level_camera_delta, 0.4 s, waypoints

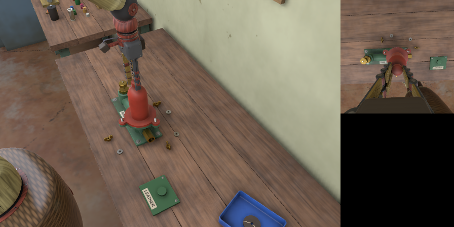R -147 644 779, -1 100 0, 46 0 -89, 31. Camera 902, -3 72 69, 100 3 0

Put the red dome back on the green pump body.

R499499499500500500515
